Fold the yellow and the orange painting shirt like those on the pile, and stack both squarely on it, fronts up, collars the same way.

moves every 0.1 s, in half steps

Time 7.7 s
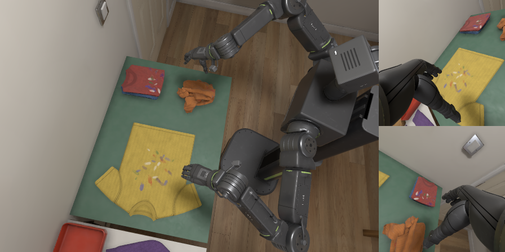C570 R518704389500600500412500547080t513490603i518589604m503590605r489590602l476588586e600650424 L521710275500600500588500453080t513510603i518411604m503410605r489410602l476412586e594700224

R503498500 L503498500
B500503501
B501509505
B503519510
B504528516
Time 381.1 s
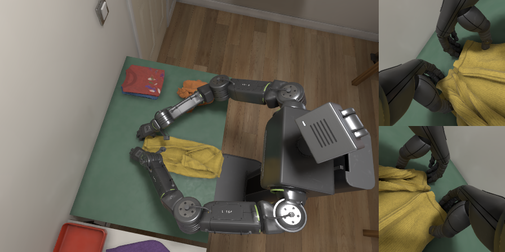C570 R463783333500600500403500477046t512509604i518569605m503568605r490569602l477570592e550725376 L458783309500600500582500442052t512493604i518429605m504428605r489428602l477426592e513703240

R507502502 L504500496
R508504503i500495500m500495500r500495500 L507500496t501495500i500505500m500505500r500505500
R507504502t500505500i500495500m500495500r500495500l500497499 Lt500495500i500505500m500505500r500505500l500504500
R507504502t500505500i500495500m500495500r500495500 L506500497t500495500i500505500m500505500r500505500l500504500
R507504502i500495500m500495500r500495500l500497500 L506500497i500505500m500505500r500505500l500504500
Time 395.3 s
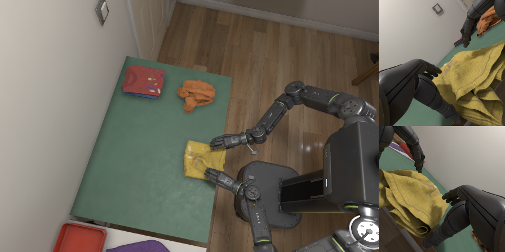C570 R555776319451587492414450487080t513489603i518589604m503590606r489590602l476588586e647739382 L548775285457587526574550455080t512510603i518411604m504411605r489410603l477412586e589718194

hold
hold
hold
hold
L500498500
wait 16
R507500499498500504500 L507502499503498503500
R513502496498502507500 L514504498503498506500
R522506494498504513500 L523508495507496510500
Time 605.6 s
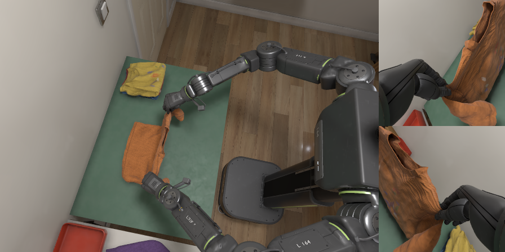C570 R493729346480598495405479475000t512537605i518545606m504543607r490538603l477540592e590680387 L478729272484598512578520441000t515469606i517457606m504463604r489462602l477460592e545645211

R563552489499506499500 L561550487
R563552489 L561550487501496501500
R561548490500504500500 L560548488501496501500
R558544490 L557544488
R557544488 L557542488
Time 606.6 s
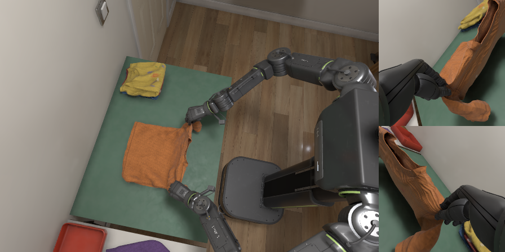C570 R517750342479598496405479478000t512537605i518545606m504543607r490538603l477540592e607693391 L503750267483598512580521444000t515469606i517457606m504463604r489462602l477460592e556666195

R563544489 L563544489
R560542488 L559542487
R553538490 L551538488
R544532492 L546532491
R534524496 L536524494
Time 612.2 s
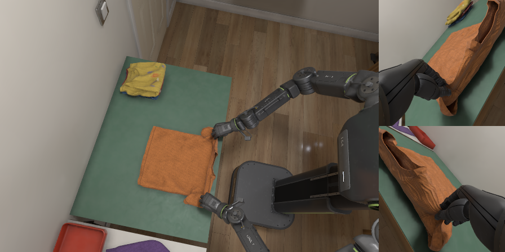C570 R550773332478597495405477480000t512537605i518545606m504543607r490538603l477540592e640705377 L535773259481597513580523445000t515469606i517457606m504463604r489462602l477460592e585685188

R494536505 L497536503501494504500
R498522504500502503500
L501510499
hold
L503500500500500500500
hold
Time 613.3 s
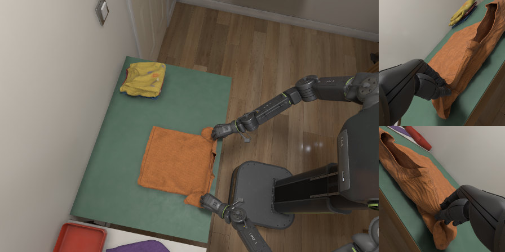C570 R550777332468595494407468483000t513537605i518545606m504543607r490538603l477540592e645710371 L536777259473595517580532449000t515469606i517457606m504463604r489462602l477460592e591693189

R531504496494504535500 L530506491519496529500e556540493
R533506497494504535500 L530506491520496531500
R530508500494504529500 L527506494516496526500
R525510501498504521500 L521504497513498520500
R517508504499502514500 L513502499
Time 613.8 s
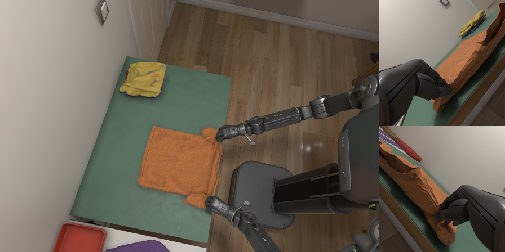C570 R555778332449586491415449486000t513536605i518545606m504543607r490538603l477540592e661719352 L541778258456586527573552456000t515468606i517457606m504463604r489462602l477460592e600700188

hold
L503500500500500503500
hold
R503498500500502500500
R503498500
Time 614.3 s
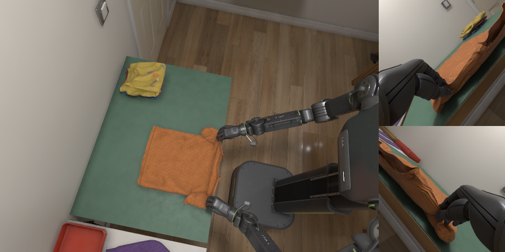C570 R556778332447585492416447487000t513536605i518545606m504543607r490538603l477540592e663720348 L541778258454585527573553456000t515468606i517457606m504463604r489462602l477460592e601700188

hold
hold
Rt503526489i498483493r500501500l499500500 L503498500501500501500t501473488m500503498l500499500
R504498502500500503500t502514495i499492497m499499498r499507501l498507502 L504498499t499484493i500506497m499494500r499492502l498493501
R506496500t500490500i500513501m499513500r498521502l497520502 L506496497503500503500t498506499i501485502m499481503r498479503l497482502
R506496500498500504500t500476500i500523500m499523499r498532501l500530500 L506496497t498522499i500474500m500471503r499470501l500472501
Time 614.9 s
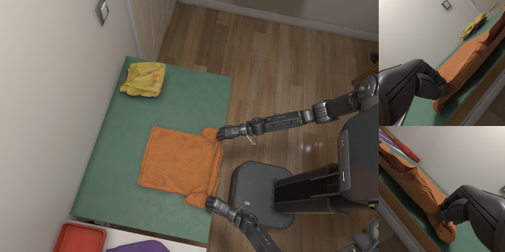C570 R556778332447584492417446487000t512535606i518546606m503546607r489545604l475547594e664720347 L541778257454584528572554457000t515467605i518454606m503456605r488454604l475453593e601700188

R506496500t501472498i499524499m500527499r500522499 L506496497501500504500t498527499i499478499m500473500r501476499l501476499
R506496500498500504500t500478498i499515497m500516498r502511498l502513498 L506496500t499521499i499484498m501483499r502487498l502485498
Rt499490499i499509498m500508499r502505498l502506499 L504496499t500509499i500493499r501494498l502493498
R506496500500500503500t499497500r501504499l501503499 L504496499503500503500t500502500m500498500
R506496500500500503500i500502500 L504496499
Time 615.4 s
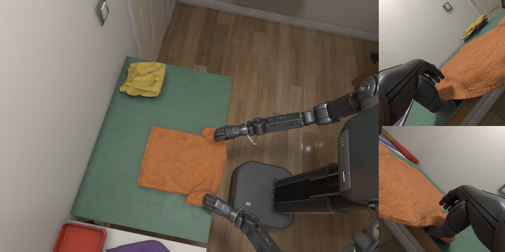C570 R557778332445583491418444487049t512508605i517570605m503570605r490570602l477572592e665720345 L542778257452583529571556457050t513492604i517429605m504429605r489430602l477428592e602700188

R506496500498500504500 L506496500503500503500l500499500
R506496500498500504500 L506496500501500504500
R506496500498500504500 L507496499
R506496500501500504500 L506496497501500504500
R506496503501500504500
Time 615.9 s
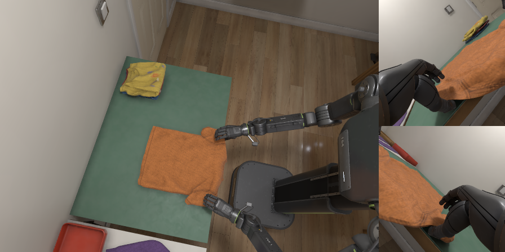C570 R557777332443581491420442488050t512508605i517571605m503571605r490571602l477573592e666721343 L543777257450581530570558458050t513492604i518429605m503429605r489429602l477427592e603701187

R504498502
L503498500
hold
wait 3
L501498504
hold
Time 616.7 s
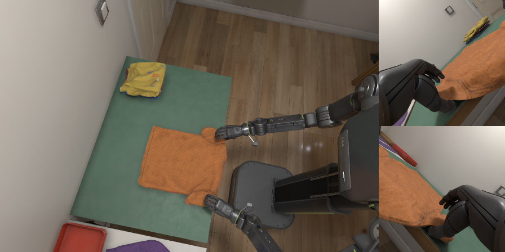C570 R558777332442581491420441487050t512508605i517571605m503571605r490571602l477573592e667721342 L543777257449581530569559458050t513492604i518429605m503429605r489429602l477427592e603701187

hold
hold
hold
hold
R504488502500496497500r500497500l500497500 L506490497499502496500t500499500r500504500l500504500
R508476503500494492500t501506500i500497500m500498500r500494500l500494500 L509478495496506493500t500493500i500503500m500502500r500506500l500506500
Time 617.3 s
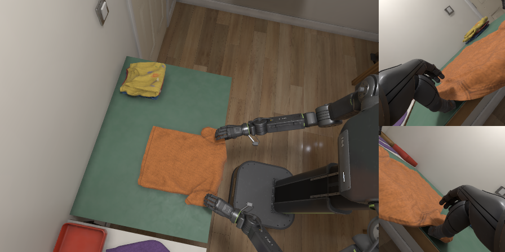C570 R558776332443581491420442486049t512508605i517571605m503571605r490570602l477571592e667720343 L543776257451582530570558458049t513492604i518429605m503429605r489431602l477430592e603701187

R513458505502488485500t500502500i500498500r500498500l500498500 L510460491491510487500t500497500i500502500r500502500l500501500
R517448506504484480500t500505500i500497500r500496500l500497500 L513450488488514484500t500494500i500503500r500503500l500503500
R519448509505482476500t501513498i500493499m500495499r500496500l500497500 L512446486487518480500t500501500m500502500r500499500l500499500
R519456512505480473500t500499500i500499500m500499500r500501500l500501500 L509452483487522480500l500499500
R513468518507478475500t500496500 L502462482485524481500
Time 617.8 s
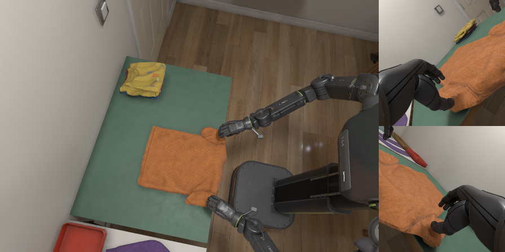C570 R561766333457589488414455475037t513516604i517565605m503567605r490566602l477568592e662710373 L546767254465590527571544445043t513488604i518432605m503432605r489433602l477431592e601691178

R505478523507476478500 L494472481487524482500
R496484528507472478500t500497500 L484480482485526484500
R487484533508470479500 L475484479485530484500
R480486537509466478500 L468484477484534485500
R476486541511464479500 L463486474484534485500
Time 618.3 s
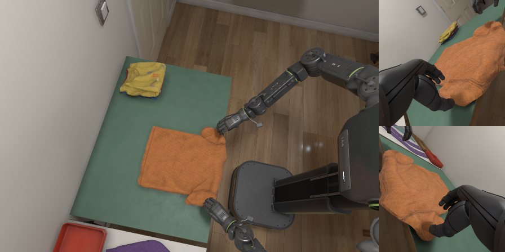C570 R560764339474596486416470455043t513511604i517567605m503568605r490568602l477569592e644691391 L542763249481596522561529426043t513489604i518432605m503432605r489433602l477430592e595681174

R474486543511464479500 L463486474484536488500
R471486545511466482500 L460488474484534488500
R471486545512466484500 L460488474482534489500
R471486543512468486500 L461490476483532491500
R473488538512472489500 L467490479485528492500
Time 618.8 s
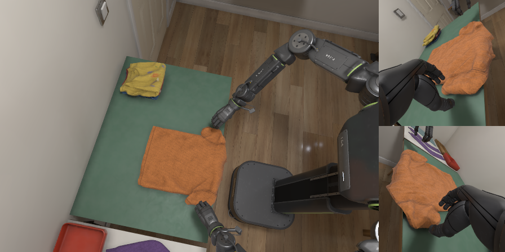C570 R554762347489599489427484434044t513511604i517567605m503568605r490568602l477569592e620669394 L533761244493599514542515411043t513489604i518432605m503432605r489432602l477430592e585673178

R475488531510476491500 L472492482489524494500
R482490522509480492500 L479494486492518497500
R489492515506486495500 L486496491493512498500
R494496508
hold
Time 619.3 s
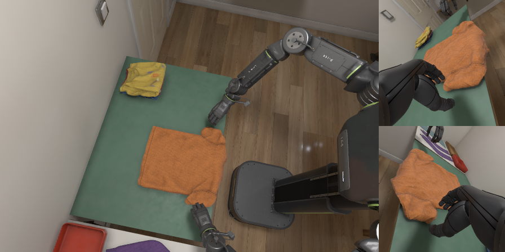C570 R551761352494600493434491425044t513511604i517567605m503568605r490568602l477569592e610661390 L529761242497600509533509406043t513489604i518432605m503432605r489432602l477430592e582671181

hold
hold
R503502497503496500500t500499500i500501500m500501500r500501500l500501500 L503502503500504500500t500501500i500499500m500499500r500498500l500499500
R500506494503492500500 L501506507499508499500
R498514491503484497500l500501500 L502514514497516500500
R495520486503478497500i500501500e473518471 L499520520496522498500t500501500
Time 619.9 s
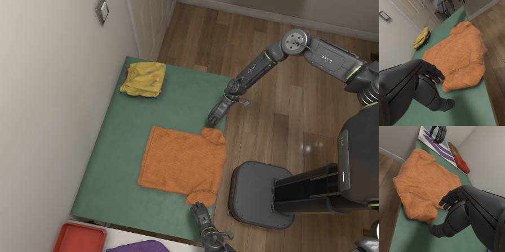C570 R551762351495600494437492422045t513510604i517568605m503569605r490569602l477570592e608661388 L529762243498600508529508405045t513489604i518432605m503432605r489431602l477429592e581672183

R494528484504472496500e473526465 L500526524494528500500
R494530481506468497500e473532462 L500530530494532500500
R492532480506466497500e471538456 L501532531494534500500
R492532480506464497500e472540452 L501532531493534498500
R492530483506468497500e475542452 L500530530492534500500
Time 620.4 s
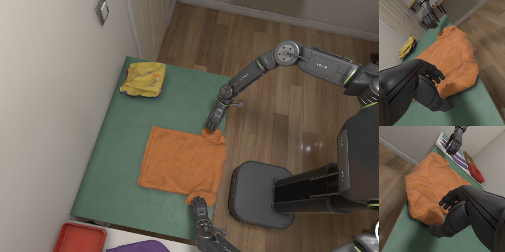C570 R549768347498600496457496410045t513510604i517569605m503569605r490569602l477571592e602667380 L529768248500600504506504400045t513490604i518432605m503432605r489431602l477429592e577678193

R494528484506470497500e484542455 L500528527493530501500
R496522487504478499500e490536466 L502522520496522501500
R499516490504484499500e494526473 L504514516497516500500
hold
L503500503499504501500
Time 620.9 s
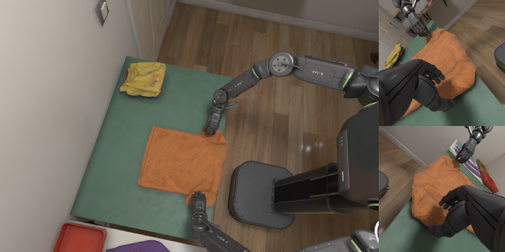C570 R548773345500600500472500404045t513510604i517569605m503569605r490569602l477571592e600674374 L529773252500600501490501401046t513490604i518432605m503432605r489431602l477429592e574682202

L503500500
hold
hold
R503508500 L504508502
R504518502 L507518505
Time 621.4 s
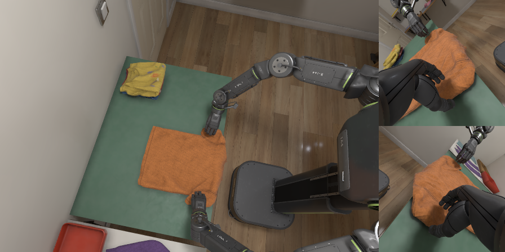C570 R548774345500600500472500404045t513510604i517569605m503569605r490569602l477571592e600674373 L529774252500600500490500401046t513490604i518432605m503432605r489431602l477429592e574683203

R504532502e509544478 L507532507
R506540503 L508540509
R506542503 L508540509
R506534503 L508532506
R504520502 L506520503
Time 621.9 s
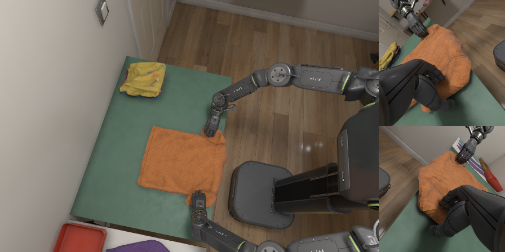C570 R548782346501600500472500404045t513510604i517569605m503569605r490569602l477571592e602683368 L530782254500600500490500401046t513490604i518432605m503432605r489431602l477429592e576688209

hold
hold
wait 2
R503500497t500505500i500495500m500495500r500495500l500495500 L504498502t500495500i500505500m500505500r500505500l500504500
R502498496 L503498503
R502498496t500505500i500495500m500495500r500495500l500495500 L503498503t500495500i500505500m500505500r500505500l500504500
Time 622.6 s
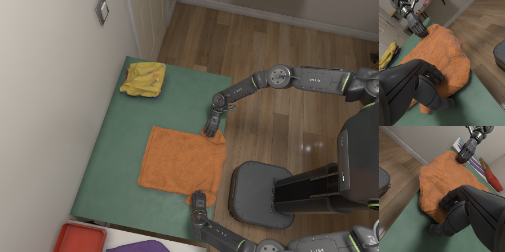C570 R548783345500600500472500404039t513513605i517566605m503566605r490565602l477567592e602684367 L530782254500600501490501401039t513487604i518435605m503435605r489434602l477432592e576689211

R502498496t500504500i500495500m500495500r500495500l500495500 L503498503t500496500i500505500m500505500r500505500l500504500
R502500496t500504500i500495500m500495500r500495500l500495500 L504498504t500496500i500505500m500505500r500505500
R502498496t500504500i500495500m500495500r500495500l500495500 L503498506t500496500i500506500m500505500r500504500l500504500
R502498496t500504500i500495500m500495500r500495500l500495500 Lt500496500i500506500m500506500r500505500l500504500
R502498496t500504500i500495500m500495500r500495500l500495500 L503500506t500496500i500506500m500506500r500504500l500504500
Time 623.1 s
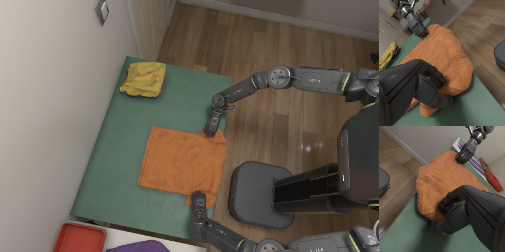C570 R548782345500600500472500404027t513519605i517559605m503559605r490558602l477560592e602684367 L530782255500600500490500401027t513481605i518442606m503442606r489441602l477438592e576689211

R502500496t500504500i500495500m500495500r500495500l500495500 Lt500496500i500506500m500506500r500504500l500504500
R502498496t500505500i500494500m500495500r500495500l500495500 L504500504t500496500i500506500m500506500r500504500l500505500
R502498496t500505500i500494500m500495500r500495500l500495500 L503498503t500495500i500506500m500506500r500504500l500505500
R500498494t500505500i500494500m500494500r500495500l500495500 L503498503t500495500i500507500m500506500r500504500l500506500
R502500493t500505500i500494500m500494500r500495500l500495500 L503498503t500495500i500507500m500506500r500504500l500506500
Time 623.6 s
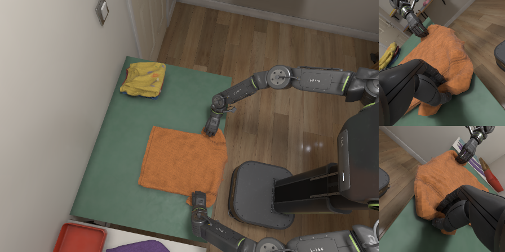C570 R548782344500600500472500404013t513525605i517551606m503551606r490550602l477552592e601684366 L530782256500600501490500401012t513475605i518450606m503451606r489447602l476445592e576689212

Rt500505500i500493500m500494500r500495500l500495500 L504500504t500495500i500507500m500506500r500504500l501506500
R502500496t500505500i500493500m500494500r500495500l500495500 L504500504t500495500i500508499m500506499r500504500l501506500
R502500496t500505500i500492499m500494500r500495500l500495500 L504500504t499494500i500508498m500507499r500505500l500506500
Rt500506500i500492498m501494500r500495500l501495500 Lt499494500m500507499r500505500l500506500
Rt500507499i500493498m501493499r500495500l501494500 Lr500505500l500506499
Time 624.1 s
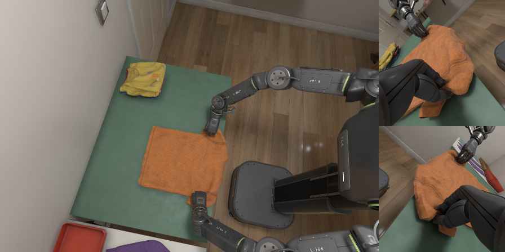C570 R547782343500600500472500404001t513529606i518543606m503543606r490543602l476544592e601685366 L531782257500600500490500401001t512472606i518458605m503458606r489454602l476454592e576689212

Rt500509499r500495500 Lt501487496i499507497m501504498r500508500l500506499
Rt501513496i499493498m500496498 Lt502477492i498512495m501507496
Rt502522492i498488495m500494497 Lt503471488i498515493m501509495
R503500500t503529487i498484493m501492495
hold
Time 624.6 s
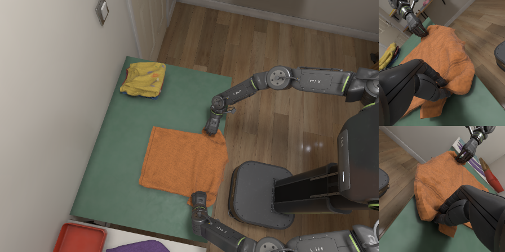C570 R547782343500600500472500404000t511531606i515543606m503541606r490538602l477540592e601685366 L531782257500600500490500401000t512470606i518459605m502460606r489462602l476460591e576689212

hold
hold
hold
L503494503
L503486506
L504476513497500500500
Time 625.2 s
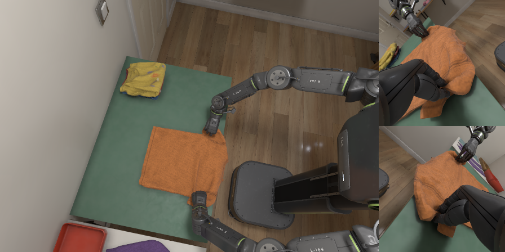C570 R547782343500600500472500404000t513531606i518542606m506542606r490538602l477540592e601684366 L531781258500600500490500401000t511470606i518459605m502460606r489462602l476460591e576689211

L505466517496500501500
L506460522494500500500
L507458526494500500500
L507460529494500500500
L506464530496500501500
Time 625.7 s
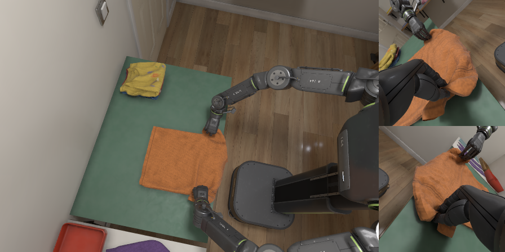C570 R547782343500600500472500404000t513531606i518542606m506542606r490538602l477540592e601684366 L531774263500600496490496401000t511470606i518459605m502460606r489462602l476460591e572682208

L507470531496500501500
L508478533
L508482536497500500500
L508484539496502501500
L508486541494500500500
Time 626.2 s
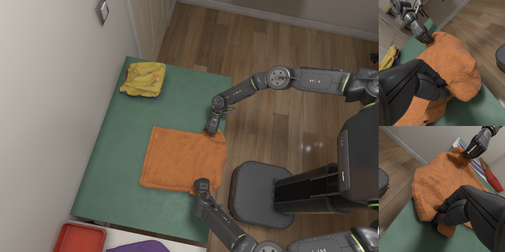C570 R547782343500600500472500404000t513531606i518542606m506542606r490538602l477540592e601684366 L533770270499600493490493401000t511470606i518459605m502460606r489462602l476460591e569678210

L509488543
L509490543494500500500
L508492541
L508498541496500501500
L509506543494500503500
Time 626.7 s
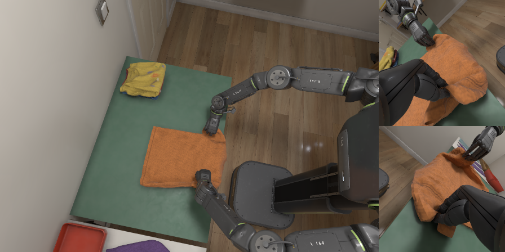C570 R547782343500600500472500404000t513531606i518542606m506542606r490538602l477540592e601684366 L534768279499599490490490401000t511470606i518459605m502460606r489462602l476460591e567675216

L509514546493500501500
L509520549493500501500
L509524546493500501500
L510524540493500501500
L507520531
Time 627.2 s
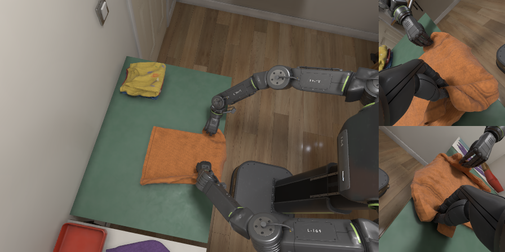C570 R547782343500600500472500404000t513531606i518542606m506542606r490538602l477540592e601684366 L535773288499599484489484402000t511470606i518459605m502460606r489462602l476460591e567678227

L506514524496500501500
hold
hold
L503500500
hold
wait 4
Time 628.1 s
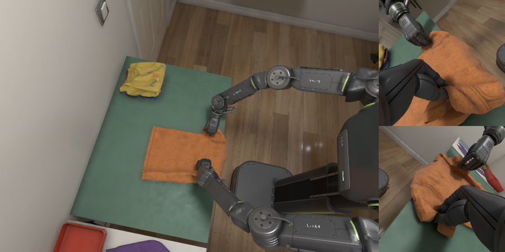C570 R547782343500600500472500404000t513531606i518542606m506542606r490538602l477540592e601684366 L536775290498599483490483402000t511470606i518459605m502460606r489462602l476460591e568680232

L504500507
L505502517499500501500
L507506529496500501500
L508508536
L508508536496500501500
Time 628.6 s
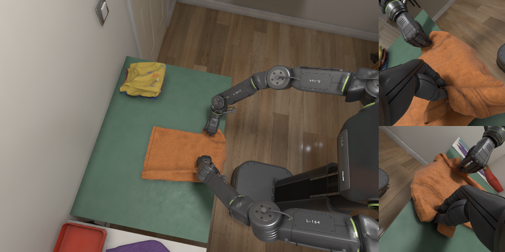C570 R547782343500600500472500404000t513531606i518542606m506542606r490538602l477540592e601684366 L536776295498598481490481402000t511470606i518459605m502460606r489462602l476460591e569681237

L506506530496500501500
L503502519
hold
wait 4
L503498497
hold
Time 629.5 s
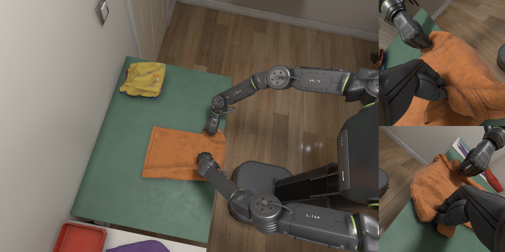C570 R547782343500600500472500404000t513531606i518542606m506542606r490538602l477540592e601684366 L537777298498598480490479403000t511470606i518459605m502460606r489462602l476460591e571682242

hold
L503498497
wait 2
L503498503t503476490i499512495m502504497r500498501l500498501
L503496506501500499500t502491496i500499500m501494500r500493501l498490502
L505496509t502509499i501484501m501479502r500478501l499481501
L505494509503500500500t503515499i502480501m500481500r500480500l501477500
